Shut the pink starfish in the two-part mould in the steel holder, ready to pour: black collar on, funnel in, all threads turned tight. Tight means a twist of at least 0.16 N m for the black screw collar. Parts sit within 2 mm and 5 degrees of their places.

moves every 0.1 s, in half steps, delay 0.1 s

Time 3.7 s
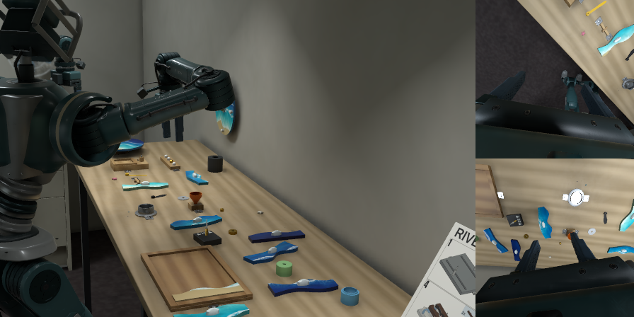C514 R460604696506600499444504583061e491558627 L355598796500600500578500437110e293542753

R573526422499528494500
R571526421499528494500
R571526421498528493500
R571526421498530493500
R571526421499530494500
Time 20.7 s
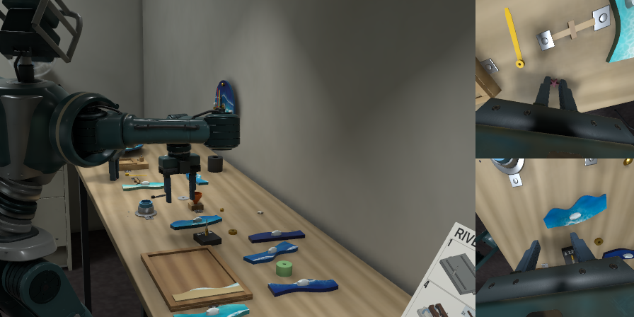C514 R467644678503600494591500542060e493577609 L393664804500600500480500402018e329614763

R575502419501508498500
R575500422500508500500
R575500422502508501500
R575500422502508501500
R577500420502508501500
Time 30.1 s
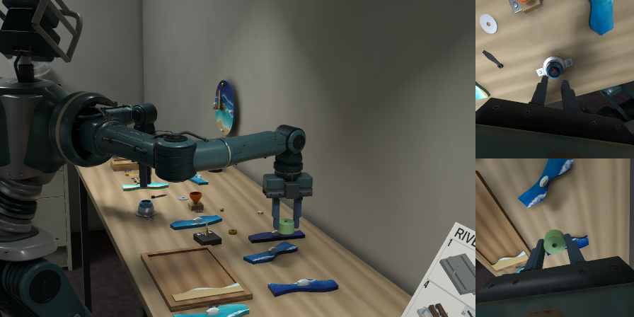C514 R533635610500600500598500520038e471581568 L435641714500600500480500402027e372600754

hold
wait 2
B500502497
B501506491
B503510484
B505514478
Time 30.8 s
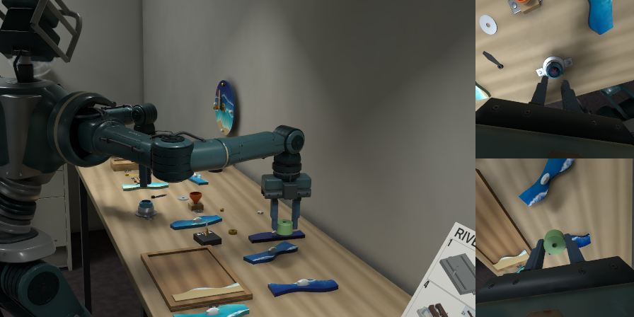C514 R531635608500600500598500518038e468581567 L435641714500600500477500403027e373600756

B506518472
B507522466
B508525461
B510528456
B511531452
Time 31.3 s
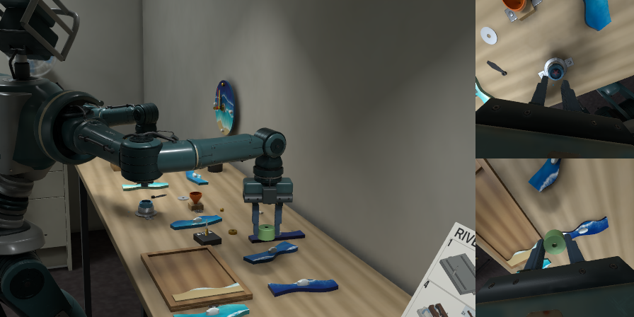C514 R517635597500600500600500504038e449581565 L437641715500600500464500407027e381600764

B511533449
B512534446
B513535444
B513536442
B513537441
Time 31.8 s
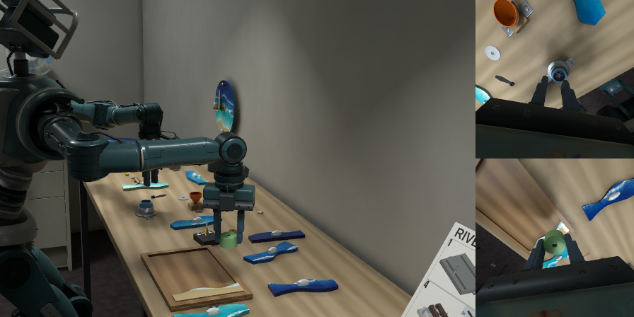C514 R494635584500600500599500484038e421581567 L439641717500600500446500416027e395600776

B513537441
B513537442
B513536443
B512535445
B511533448
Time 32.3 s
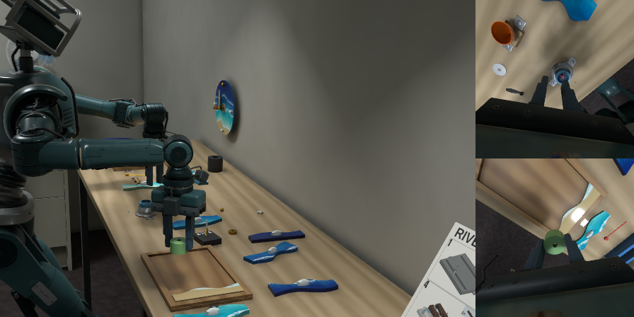C514 R466635576500600500593500462038e391581575 L442641717500600500429500430027e412600785

B511531452
B510528456
B508525461
B507522465
B506518471
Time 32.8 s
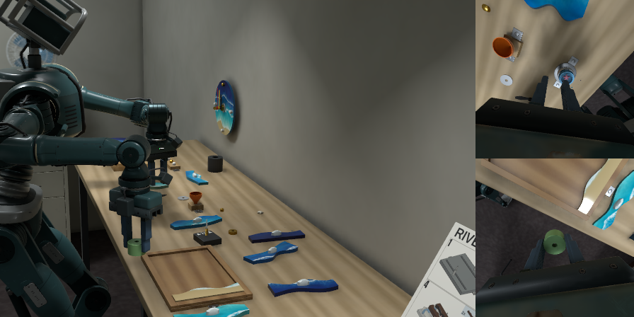C514 R445635574500600500585500448038e371581585 L444641717500600500418500442027e425600789

B505514477
B504511483
B502507489
hold
hold
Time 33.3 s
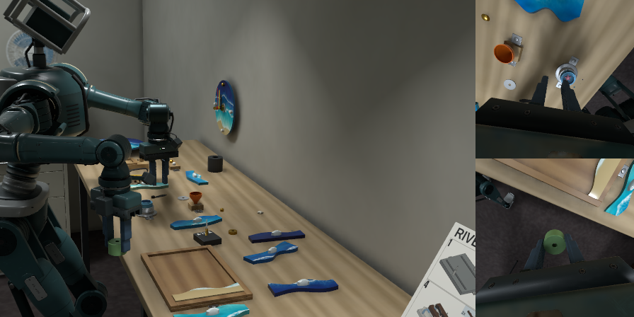C514 R438635574500600500582500443038e364581589 L445641717500600500415500447027e430600789

hold
hold
hold
R500500516500500500496 L502486501e505480504
R500502536 L504474508e508462509
R498504563 L517466529e504464527
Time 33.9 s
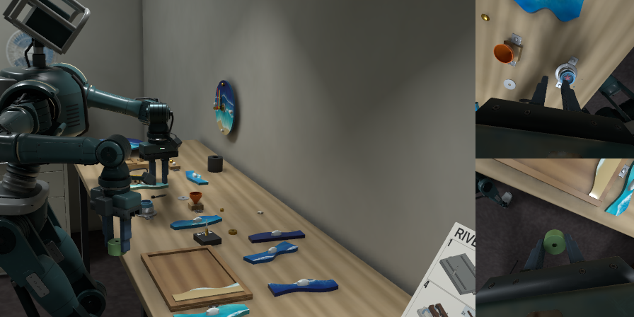C514 R438635576500600500582500443038e364581589 L445639717500600500415500447027e431596790

R497504587 L532466553e498474544
R497504600 L542478572
R497506606 L547492582
R497506606 L551500584
R497506606 L552502585
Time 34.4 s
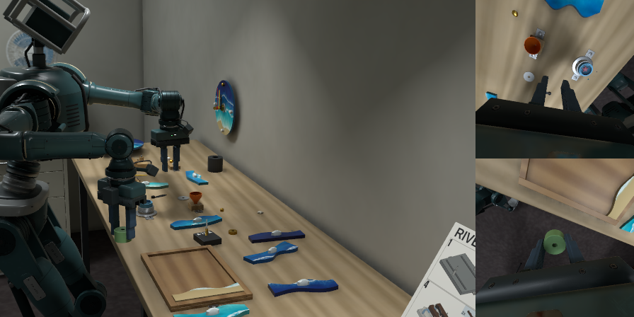C514 R437637601500600499582499443038e364581589 L455633734500600500415500447027e429592805

R497506606 L552500585
R497506606 L551500584
R497506606 L549500580
R497506606 L545500575
R497506606 L533500555
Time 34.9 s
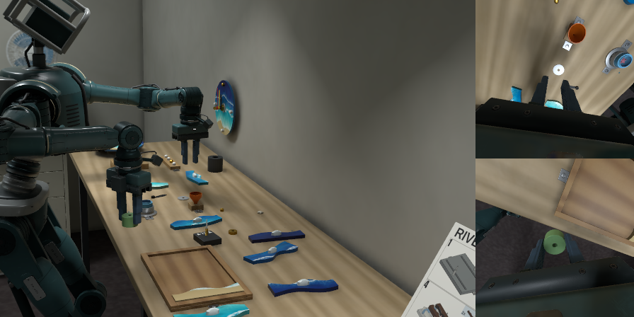C514 R436638630500600499582499443038e375580589 L469633757500600500415500447027e424591817

R497506606 L521500535
R499506604e585492522 L510500516e499498504
R499506604 Le500490503
R499504604
R495506606
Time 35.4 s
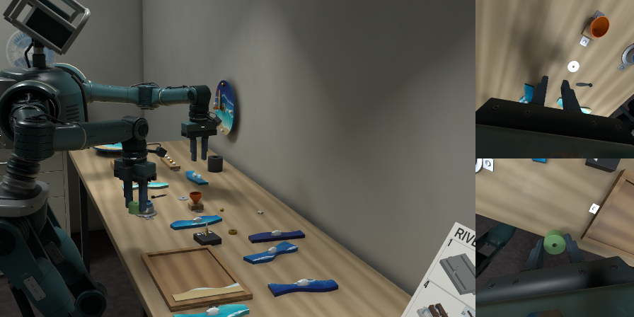C514 R436640658500600499582500443038e399578596 L473633763500600500415500447027e423590819

R497506606
R497506606
R497506606
R497506606e587498590
R497506606e577496592
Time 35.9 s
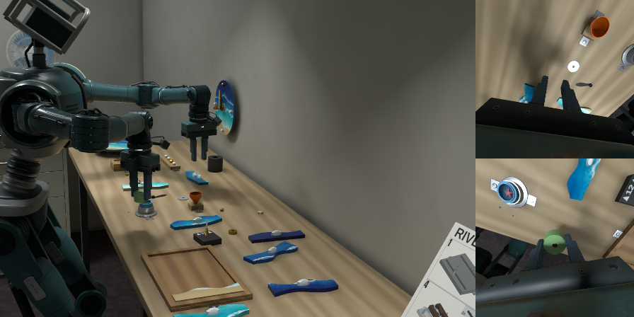C514 R435642687500600499582500443038e425577616 L473633763500600500415500447027e423590819

R497506603
R498510596
R497518584
R499528553
R501530518500500500500
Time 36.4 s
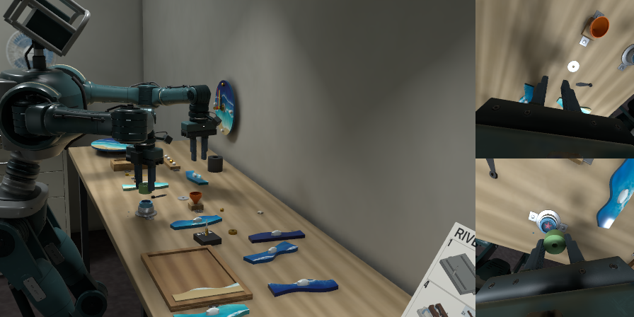C514 R434645713500600500582500443038e439580639 L473633763500600500415500447027e423590819

R500520500
hold
R500500500
hold
hold
R499506502
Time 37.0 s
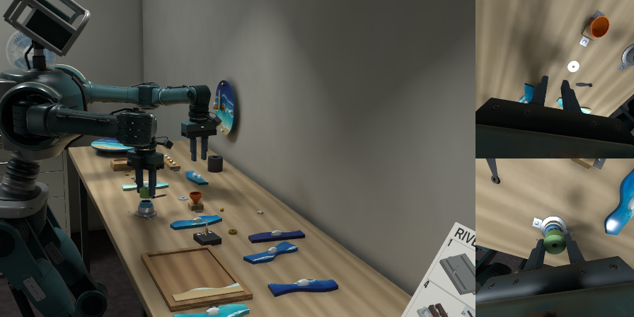C514 R434649713500600500582500443038e439581639 L473633763500600500415500447027e423591819

R497514503
R497518503
R502518501
R502516501
R500512500
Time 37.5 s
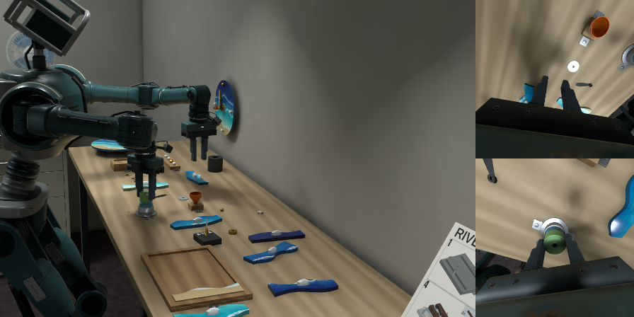C514 R434653714500600500582500443038e439584640 L473633763500600500415500447027e423591819

hold
hold
R500502500500500500512
hold
R500502500
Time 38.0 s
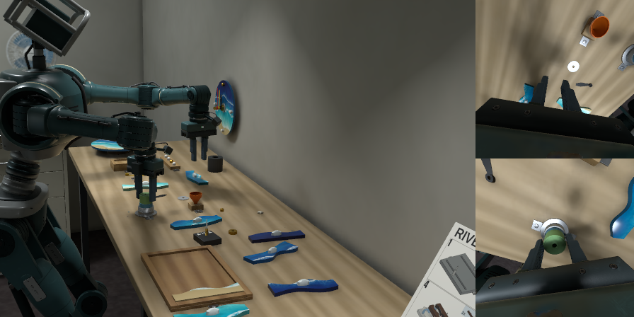C514 R434654714500600500582500443050e439584640 L473633763500600500415500447027e423591819

hold
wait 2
R500482500 L502500514500494500540
R501460498 L503502531500486500540
R501434493 L507504555500478500540
R502416481 L509506572500470500540
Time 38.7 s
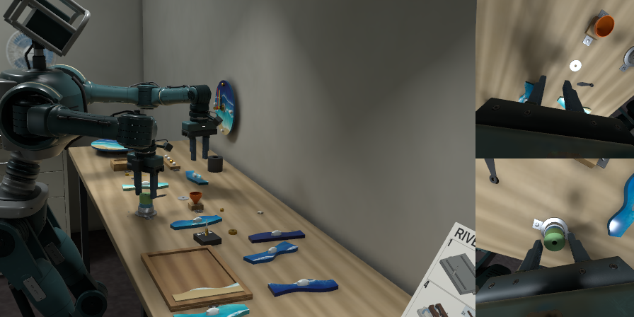C514 R434648714500600500582500443050e439580639 L473634768500600500419500441043e421591822

R507424449 L512506581500464500500
R514448419 L514508585500464500500
R517476398 L514508585500464500500
R519494393e432498402 L512508587500462500500
R519500393e426504410 L511506588500462500500
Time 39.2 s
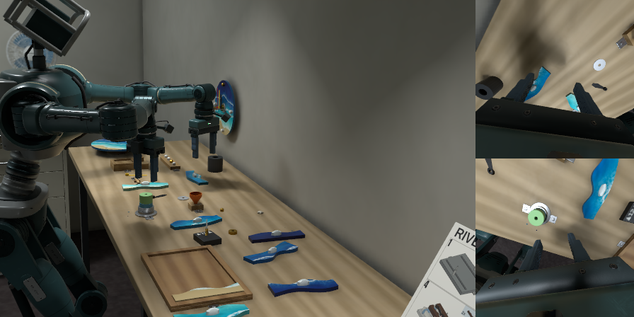C514 R437634695500600500582500443050e426575618 L476636791500600499443500418078e413592832

R519500393e421508419 L511506588500464500500
R518502391500500500500e415506427 L512508587502464501500
R519500393 L515508587503462500500
R519500393 L514506588501462498500e489490514
R519500400 L511506588500464500500
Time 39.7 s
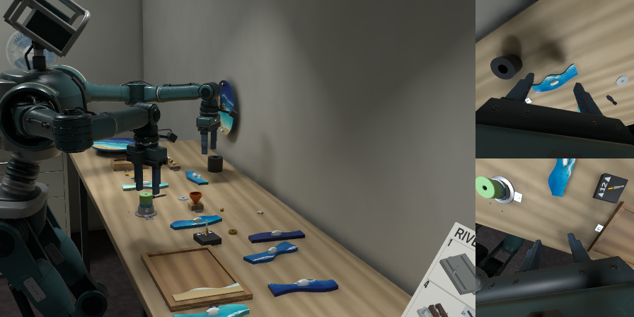C514 R442634665500600500582500443050e403577598 L480638815500600500475500403078e408591837

R514500424 L511506588500464500500
R510500452 L514508585501464498500
R506500477 L513514577501468498500
R501500493 L510522562500474500500
L507530536500484500500
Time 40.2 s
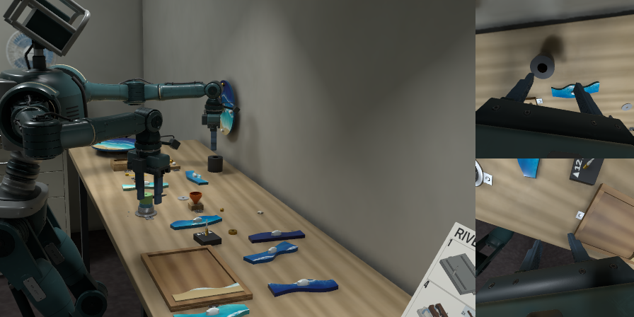C514 R445634650500600500582500443050e395578595 L483641837500600500508500400078e408591838

L503532512
L500522500
L500508500
hold
hold
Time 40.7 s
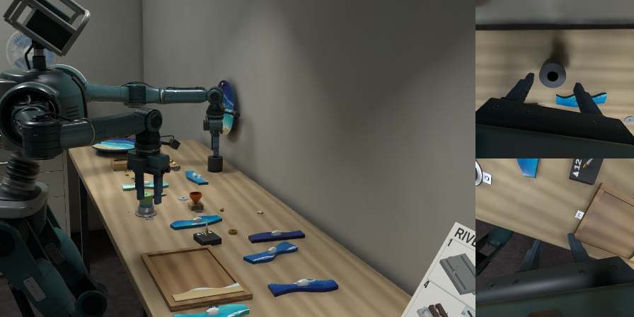C514 R445634650500600500582500443050e395578595 L483646840500600500512500401078e408593837

hold
L500510503
L502522507
L502534507
L502542504
L500544503
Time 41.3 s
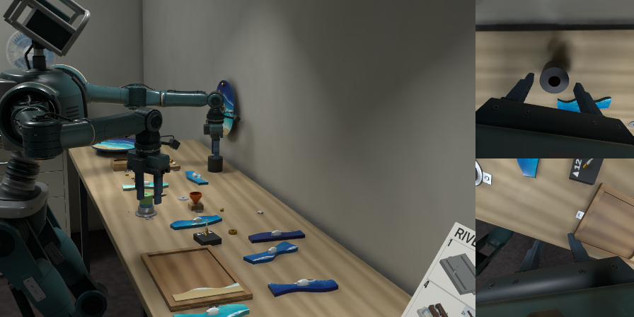C514 R445634650500600500582500443050e395578595 L483653841500600499512500401078e409595836

L502540501500500500487
L500530500
L500518500
hold
hold
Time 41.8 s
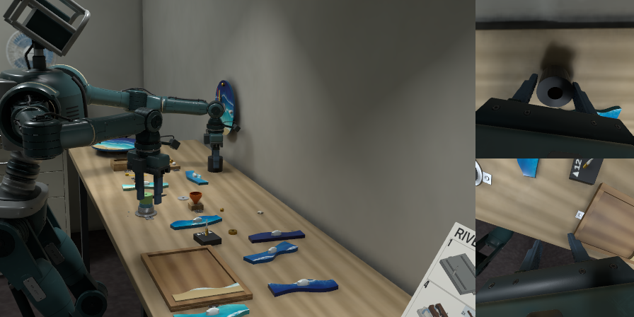C514 R445634650500600500582500443050e395578595 L483660842500600499512500401065e409598835

L501500498501500498489
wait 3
L500500500500500500496
hold
hold
L500484500500500500505
L498466499
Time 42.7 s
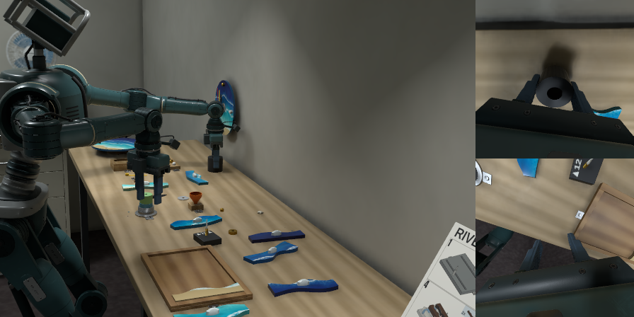C514 R445634650500600500582500443050e395578595 L483660842500600500512500401057e409598835

L497438495e497470513
L493420484499498502500e493462515
L482424455499492502500
L472446426499486502500
L465470413500484500500
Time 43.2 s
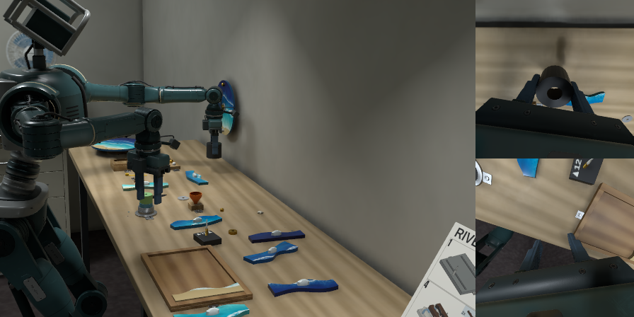C514 R445634650500600500582500443050e395578595 L481642835500600500516500401057e405591840

L461488405499482502500
L459496401499482502500
L460496399499482502500
L462496400499482502500e507500495
L462496400499482502500e514502488
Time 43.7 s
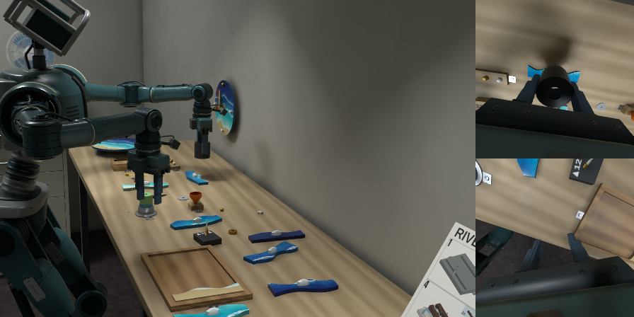C514 R445634650500600500582500443050e395578595 L471639809500600500532500405057e404593841

L461494402499484502500e518508484
L462496400499484502500e522510479
L464494402499482502500
L462494403499482502500
L462494403500482500500
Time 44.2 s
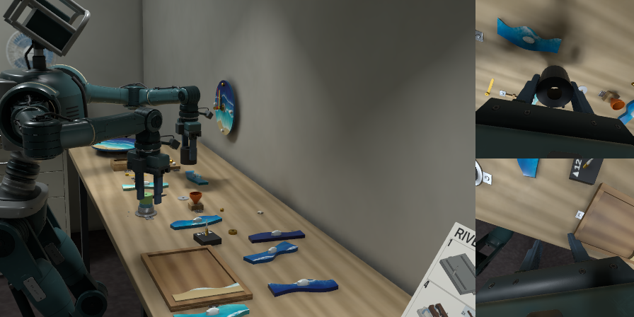C514 R445634650500600500582500443050e395578595 L461637782500600500547500412057e410595834

L461494402500482500500
L462494403499482502500e539504452
L462494403499482502500e539484454
L462494403500484500500e541482446
L462494403500482500500e539494439
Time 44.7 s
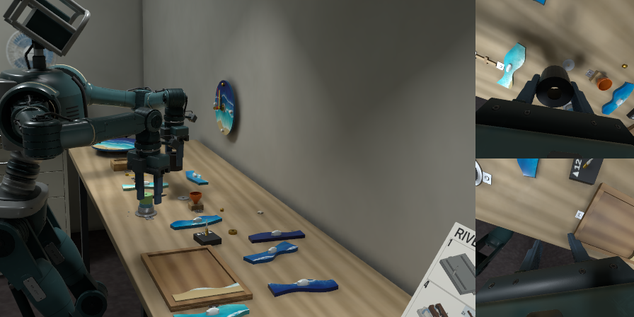C514 R445634650500600500582500443050e395578595 L451636755500600500561500421057e421594821

L462494403500482500500e538498430
L462494403500482500500e536480429
L462494403500482500500e533476427
L464496404498482499500e527488422
L466502411497484500500
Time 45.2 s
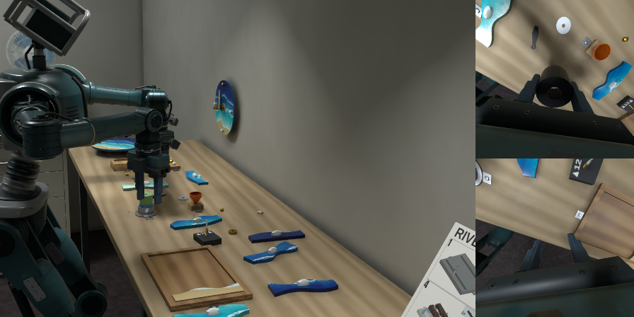C514 R445634650500600500582500443050e395578595 L440634728500600501573500432057e431591800

L470508422499486502500
L482520452500492500500
L494526482
L500520497
hold
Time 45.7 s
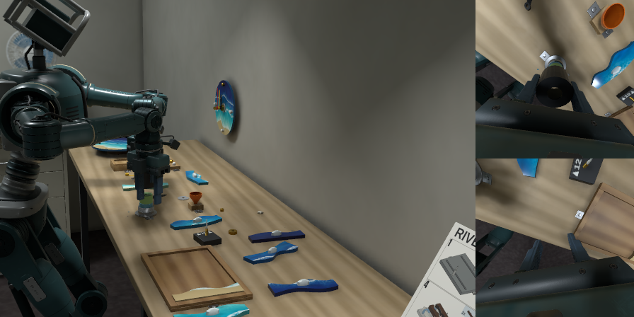C514 R445634650500600500582500443050e395578595 L435638715500600500579500438057e432593789

hold
hold
hold
Re500490500 L503510500
L504520501501500498500
L503532500
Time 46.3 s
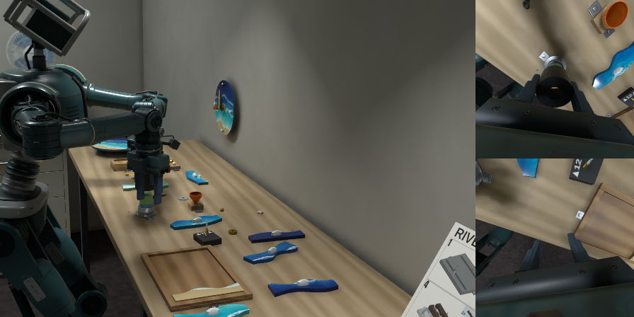C514 R445633650500600500582500443050e395577595 L436640714500600500579500438057e432594789

L501542498
L501546498
L500546500
L499534502
L499524502
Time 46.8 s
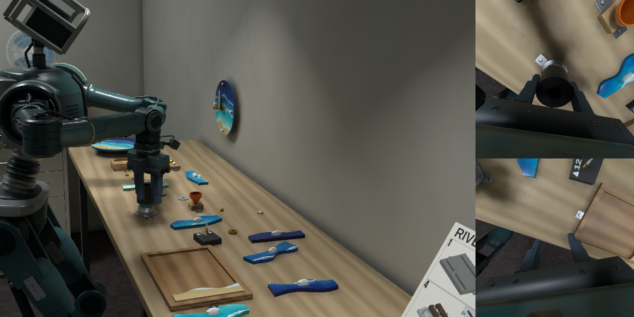C514 R445634650500600500582500443050e395577595 L436651714501600501579500438057e431600789

L500516500
L500514500
hold
hold
L502506501500544500500
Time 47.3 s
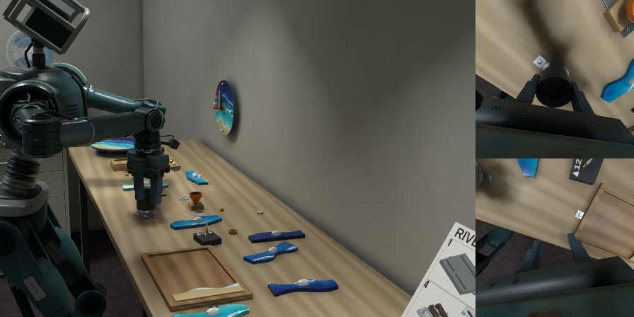C514 R445634650500600500582500443050e395577595 L436654714501600500579500438057e430601789

L503506500500590500500e504482501
L503506500500606500500
L503506500500608500500
L503506500500608500500
L501506498500608500500e505478497
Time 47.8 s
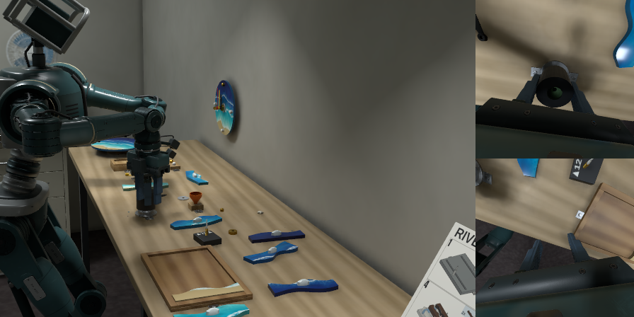C514 R445634650500600500582500443050e395577595 L436654714501600500508500400057e431596789

L501506498501608498500
L501506498501610498500
L500506500503610500500
L500506500503608500500
L498506499501608498500
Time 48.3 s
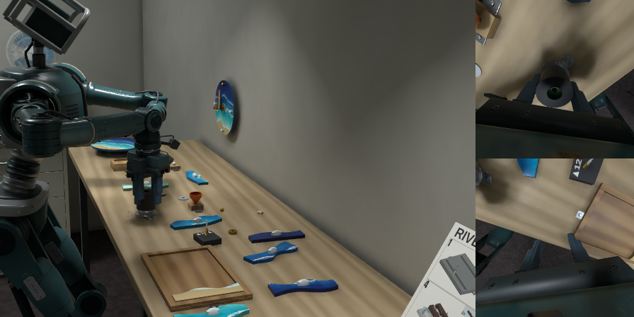C514 R445634651500600500582500443050e395577595 L436654714501600500420500440057e432592789

L497506500501610498500e503486497
L497506500501610498500
L497506500501608498500
L496506502501608498500e502486494
L497506503501610498500
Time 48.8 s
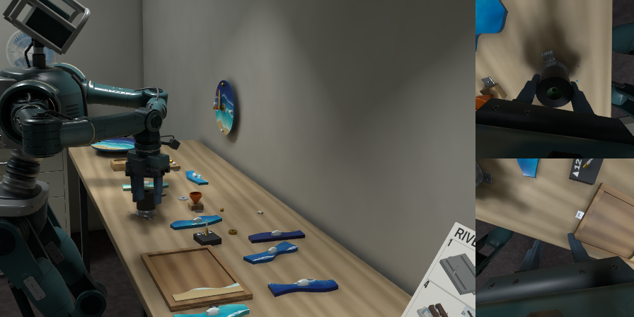C514 R445634650500600500582500443050e395577595 L435654714500600500407500536057e433589788

L497506503501610498500
L497506503501610498500
L496506505501610498500e501488498
L498506506500610500500
L498506506500608500500
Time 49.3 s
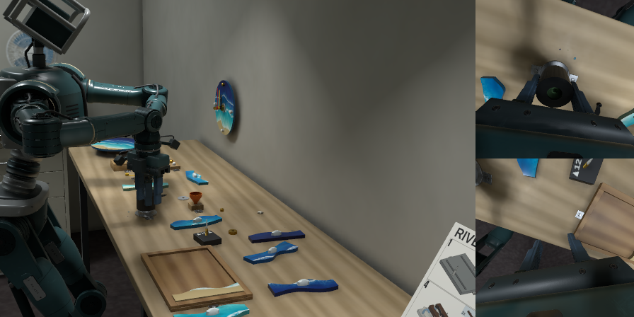C514 R445634650500600500582500443050e395577595 L435655714501600500482500598057e433586788

L498506506500608500500e500490503
L499506507500610500500
L499506507500610500500
L499506507502608501500
L501506506502602501500
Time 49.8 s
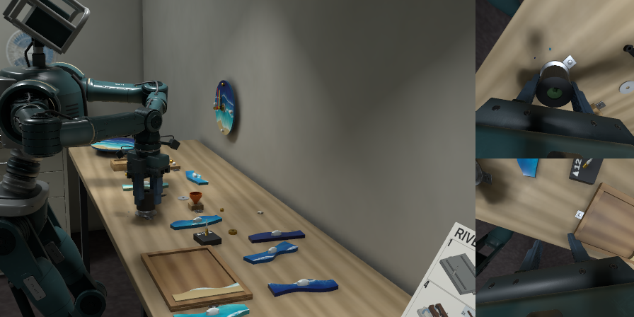C514 R445634650500600500582500443050e395577595 L435655714501600500574500567057e433584788

L501506506500564500500e500492503
hold
L499506507503504500500
R502500501
hold
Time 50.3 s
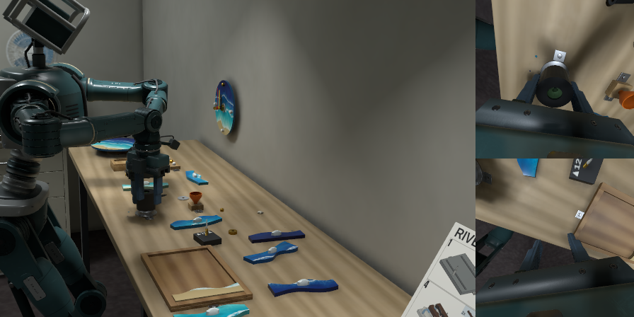C514 R445634650500600500582500443050e395577595 L435655714501600499594499535057e433582788

L501506506503500500510
L501506506503500500509
L500504503
hold
L500500500500494500500
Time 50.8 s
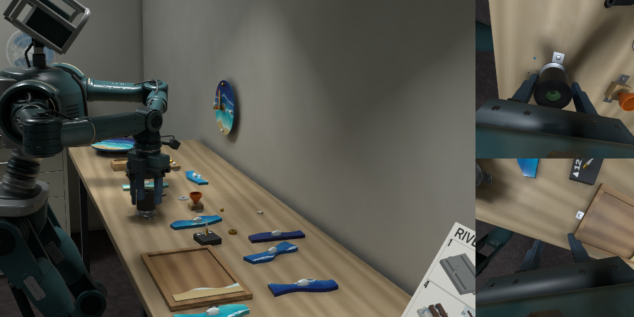C514 R445634650500600500582500443050e395577595 L435656715501600501594499535066e433583788

L500500500500456500500
L500500500500416500500
L500500500498398499500
L500498500498394499500
L498500499500394500500e500502500
